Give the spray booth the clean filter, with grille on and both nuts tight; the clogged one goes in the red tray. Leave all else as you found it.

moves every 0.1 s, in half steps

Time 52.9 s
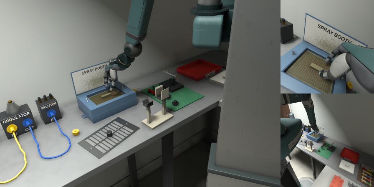C530 R454624484475595482443500582017t515524624i515569625m506544574e518494452

R484532489500496500500t500502500i500497500m500499500
R484534489t500504499i500496499m500500499
R488530490500498502500t500499500i500502500m500500501
R492522492502498502500t500504499i500497499m500500499
R496512496t500499501i500501501m500500501
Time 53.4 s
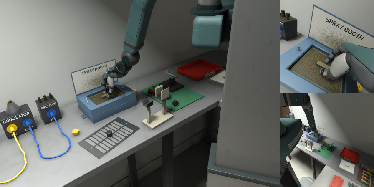C530 R451631481475595482441500580011t516528623i516565624m507543573e517503450

Rt500503500i500497500m500500499
R500500500500500500500t500506499i501494499m500500497
Rt500504499i500495499
Rt500506499i500494499m500500497
Rt500504499i500496499m500500497
Rt500505499i501496499m500500497
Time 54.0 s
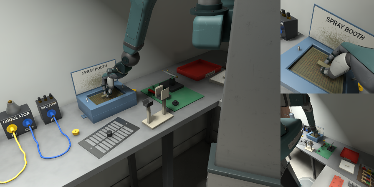C530 R450632481475595482440499580003t516534623i516560624m507543569e516504450

Ri501495499m500500497
Rm500500497
Rt500505499m500500497
Rm500500497
Rt500506499i500495499m500501498
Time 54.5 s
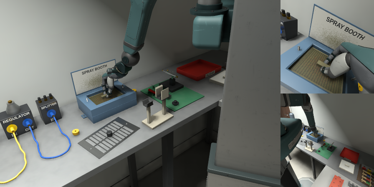C530 R451632481475595482440499580002t516534623i516559624m507544564e516504450

R500496498m500501498
R500482498i501494498
R500464500t501507498i501493498m500501499
R500452500
R502446500
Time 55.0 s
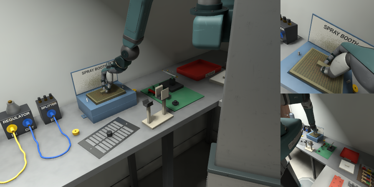C530 R451624481474595482440499580003t515534623i516559625m507545563e517497450

R510432506500500498500
R520420513502500498500
R535418523504502496500
R553426536506502496500
R569444546508502494500
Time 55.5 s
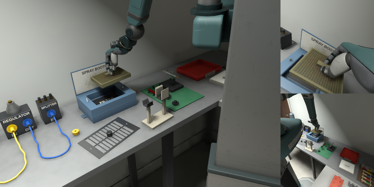C530 R458606486476596485441498581003t515534623i516559625m507545562e522478452

R578462553508504492500
R582478555508504492500
R584488557508504492500
R586496557508504490500
R586498559508504490500
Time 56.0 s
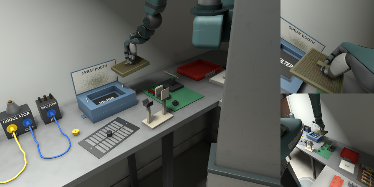C530 R482600502483598494444495583003t515534623i516559625m507545562e532469460

R588500559508506490500
R588500559508506490500
R588500559508506490500
R586498561508506490500
R586498559506506490500
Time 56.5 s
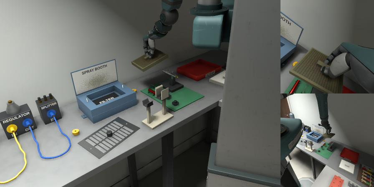C530 R505600518492600502448494585003t515534623i516559625m507545562e544467468

R588500559506506490500
R590500559506506488500
R590500561506506488500
R588500561504506488500
R588500559504506488500
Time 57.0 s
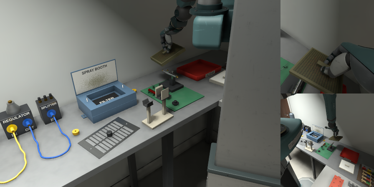C530 R528600534502600507453495588003t515534623i516559625m507545562e556467476

R588498559504506490500
R588500559504506488500
R588500559504504488500
R588500559504504488500
R588504559504504488500
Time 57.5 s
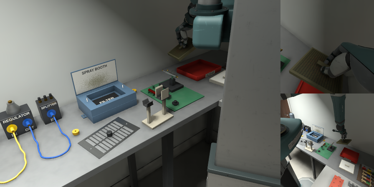C530 R551601549513599510456496590003t515535623i516559625m507545562e569469482

R586512559502504488500
R582526557502504488500
R578542553502502490500
R567558544502502490500
R555570534502500492500
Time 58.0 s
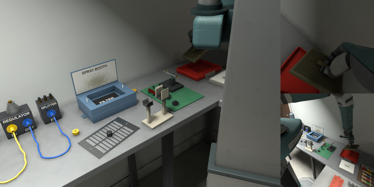C530 R570611563522597511458499591003t515535623i516559625m507545562e579481488

R537566523
R522550513502500498500
R510526506
R504508502
R502500498500500500500
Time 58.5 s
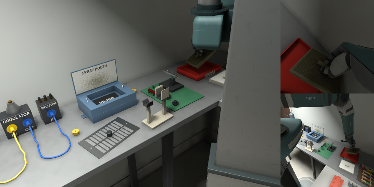C530 R575620566524596512458499591003t515535623i516559625m507545562e582493490

R500500498
R498502498
R494510492502500502500
R490520488502502504500
R490532490
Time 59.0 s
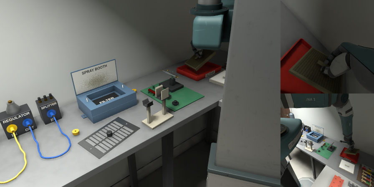C530 R573623564523597512459498591003t515535623i516559625m507545562e581494491

R496538496
R502540498
R504538502
R506538504
R510538502500502500500
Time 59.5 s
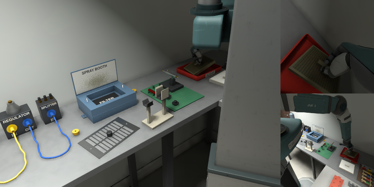C530 R574634564523597512459498591003t516534623i516559625m507545562e581504491

R510538502
R508534502
R504520502
R502506500
hold
hold
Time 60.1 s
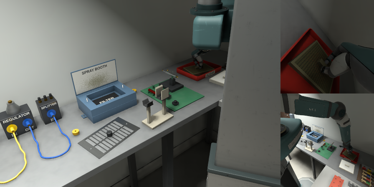C530 R575640565523597512460498592003t516535623i516559625m507545562e582511491

Rt501505499i501494498
Rt500502500i500498500
Rt500499500i500501500
Rt500497500i500503500
Rt500495500i500505500
Rt500491500i500508500m500499505
Rt500490500m500499504
Rt500490500m499499508
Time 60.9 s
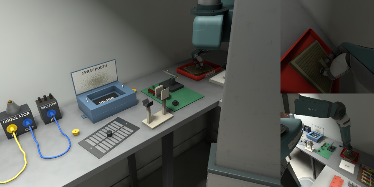C530 R575640565523597512460498592012t515528624i516566625m507544565e582511491

Rt500493501m499499507
Rt500495501m500500506
Rt500497501m500499503
Ri499500500m500500502
Rt500500501
hold
Rt501501500
R500500500t501499500i500502501
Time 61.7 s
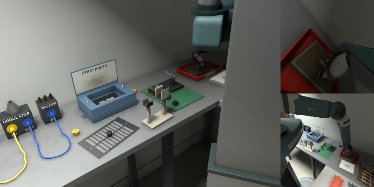C530 R575639564523597512460498592020t515521625i515569625m506543574e582511491

R502486496502500500500i500502500
R508468490502498498500t500499500
R525464467504494492500t500501500
R540472443508488486500
R550480430511486482500
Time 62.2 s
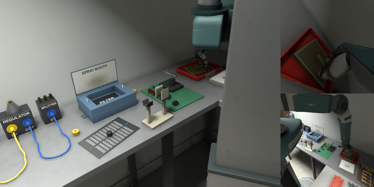C530 R580633558528595517456497590021t515521625i515571625m506543574e584501491

R554486426511486480500
R554492426511488478500
R556494426511488478500
R556498428509490478500
R552504432509492478500
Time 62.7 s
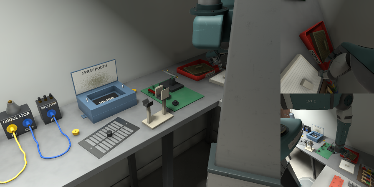C530 R595630539542585530445498584020t516522625i515571625m506543574e591496491

R542508443507494482500
R531508461504496486500
R519506479
hold
hold
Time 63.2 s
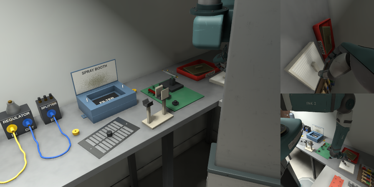C530 R601631530549580535442500582020t516522625i515571625m506543574e595499491

hold
hold
R506512504500502502500t500502499
R510524508498504502500t500506499i501496500m500500499
R512532510498506504500t500503500i500497501m500500501
R512534508498506504500t500503500i500498500m500501500
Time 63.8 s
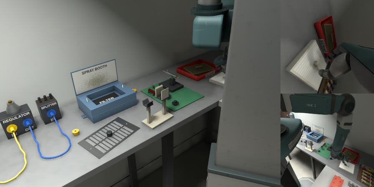C530 R603636531549581532445500583016t516525624i516569625m506543573e596503491

R510530508498506504500i499498500m500500501
R508522506498504504500t500504499i500495499m500500499
R504512502t500499500i500499500m500500501
Rt500503499i501496499m500500499
R500500500t500499500i500501500m500500501
Rt500503500i500496500
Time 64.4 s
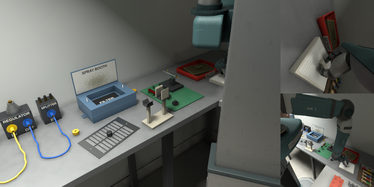C530 R605641532548582530447500585011t516528624i516565625m506543574e597507491

Rt499502501i499498501
Ri500497501
Rt500503500i500495500
Rt500505500i501494500
Rt500505500i501493500
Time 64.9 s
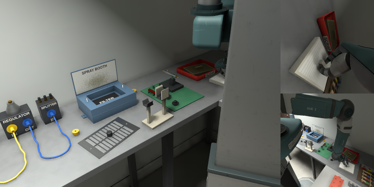C530 R605641532548582530447500585005t515531624i516561626m506543574e597507491

Rt500504500i501494500
Rt500501500i500496499
Rt500505498i501493497m500500499
Rt501508497i502491496m500500497
Rt501506498i501495498
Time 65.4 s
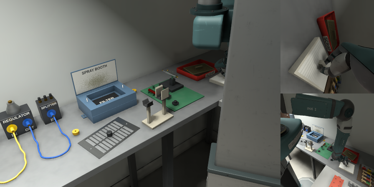C530 R605641532548582530447500585003t515533624i516558625m506543573e597507491

Rt500505499i500496499m500500497
Ri500496499m500500497
Rm500500497
Rm500500497
R502500500498502502500
R504496498494510510500
R508492496489518518500
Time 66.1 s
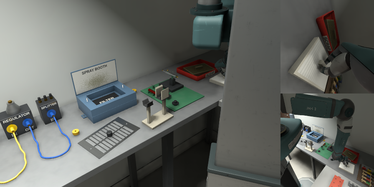C530 R605641532547583528448500586003t515533624i516558626m506544568e598506491

R510494494489524522500
R512496494491526522500
R512498492491526522500
R510498492491526522500
R508498498493526522500
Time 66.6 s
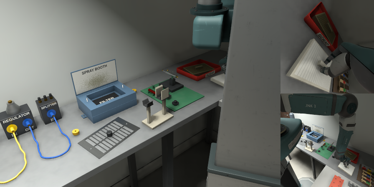C530 R607640530534593511469500595003t515532625i516558626m506544568e601501491

R506498502495526520500
R504498502497526520500
R504498500497526520500
R506500500497526518500
R504500500499526518500
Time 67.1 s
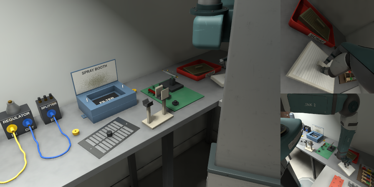C530 R608640530516599501495500600003t515532625i516558626m506544568e603500490

R504500500499526518500
R504498500501526518500
R504498500501526518500
R504500498503524516500
R504500498503524516500
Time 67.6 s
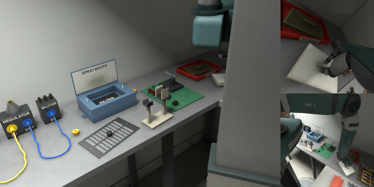C530 R608640530500600501519500598003t515533625i516558626m506544568e605500490

R504500498503526518500t502505499
R504500498505526518500
R504502498507526516500
R504502498507526516500
R502500496507524516500
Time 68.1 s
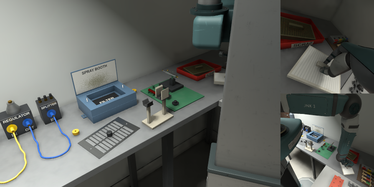C530 R608640530486599507539499592003t516533625i516558626m506544568e607501490

R502500496509524516500
R504500498509526518500
R504502498511524518500
R502502496513524516500
R502502494513524516500
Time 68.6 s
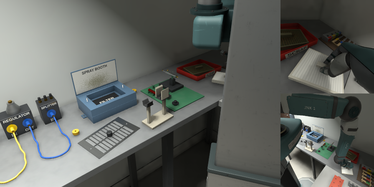C530 R609640529472593522561499579003t516533625i516558626m506544568e608504490

R502502494515522517500
R502502496517522517500
R502502496515520517500
R502500498510514510500
hold
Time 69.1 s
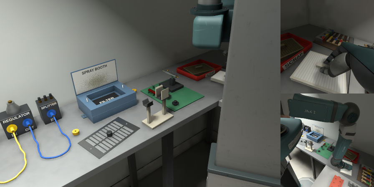C530 R609640529465585539574500567003t516533625i516558626m506544568e609509489

R500500498502500500500
hold
R500500500500500500500
R498496500
R496478500t499505499
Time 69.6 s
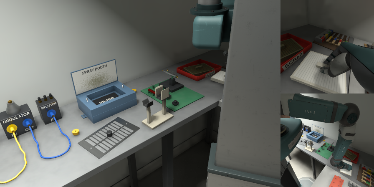C530 R609640529465585540574500567003t516533625i516558626m506544568e609509489

R492456498500498500500
R480434495500494500500
R466418491498492498500
R456410489498488498500t501505498
R448412486498486498500t501506498i501495499m500500499
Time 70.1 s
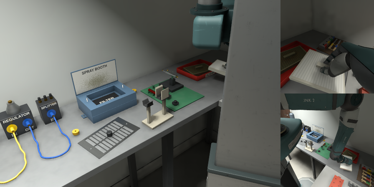C530 R603622527463585537570499571003t515533625i516558626m506544568e605491489

R435424482500484498500t501507498i501494498m500501498
R421440479498480498500t500508498i501492498
R409458477498476498500i501491497m500500497
R401472475498474498500t501509497m500500497
R397486473498472498500
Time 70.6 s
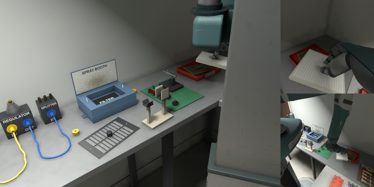C530 R582607521459587528555499583003t515533624i516558626m507544565e590476487

R397494473500470496500m500501498
R397498473500470496500
R397500471498470496500
R397500471498470496500
R395498471500470498500
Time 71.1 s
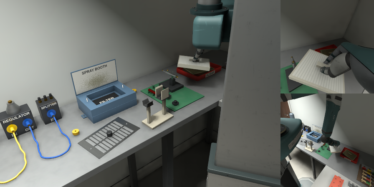C530 R556607513456589516530498595003t515533624i516558626m507545563e571474484

R395498473500470498500
R397500471500470496500
R397500471500470496500
R397498471500470496500
R395498469500470496500
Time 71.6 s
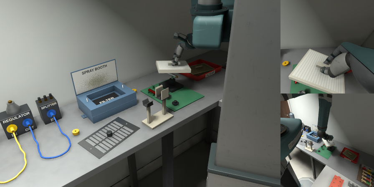C530 R529607505457590504503497600003t515533624i516558626m507545563e553473477

R395498469500472498500
R397498471500472498500
R397498469500472496500
R397498469502474496500
R397498469502474498500
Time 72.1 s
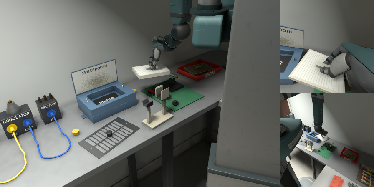C530 R502607497461592494477497597003t515533624i516558626m507545563e538473467

R397500469502476498500
R399500469500476498500
R399500467500478496500
R399502467502478496500
R399508469502478498500
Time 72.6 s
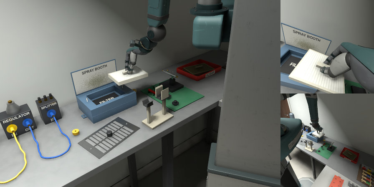C530 R475607489466593487456497590003t515533624i516558626m507545563e527475457

R401514469502480498500
R407526471502482498500
R417536473502484498500
R441540480502488500500
R462536487502494500500
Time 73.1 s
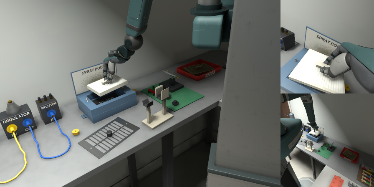C530 R453615482471594483443497582003t515533624i516558626m507545563e518487450

R484522495
R496508498t500508498i501493498
R500500498500500500500t500505499i501496499
Rt500504499m500499502
Rm500499503
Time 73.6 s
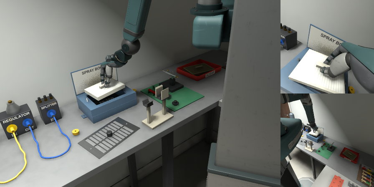C530 R450618481471594483442497581004t515533624i516558626m507545563e517491450

R502500502500502502500i500496499m500499503
R504504502496506504500m500500503
R506508502492512508500
R504508504492514510500
R504508504492514510500
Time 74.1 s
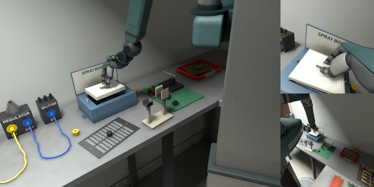C530 R451619482465592481448498585003t515533624i516558626m507544567e517492450

R504504502
hold
hold
hold
R502512500
R502524500
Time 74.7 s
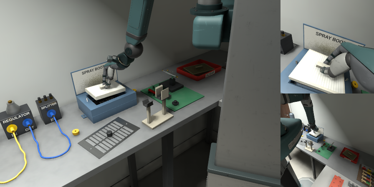C530 R451620482462590481451498587003t515533624i516558626m507544567e517494451

R500528500
R500528498
R500528500
R502528500
R500526500
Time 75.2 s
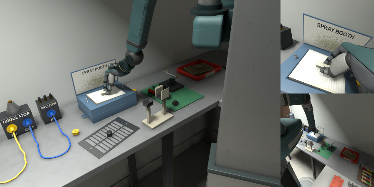C530 R451627482462591480451498587003t515533624i516558626m507544567e517501451

R502526498
R500516500
hold
hold
Rt500504499
Rt500501500i500499500
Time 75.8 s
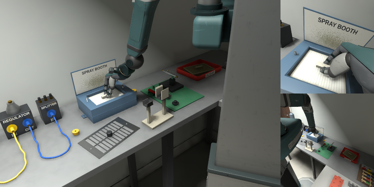C530 R451632482462590480451498587003t515533624i516558626m507544567e517505451

Rt500499500i500501500
Rt500497500i500503500
Rt500495500i499505500
Rt500489500i499512499m500500502
Rt500488500i500510500
Rt500488500i500506500m500500502
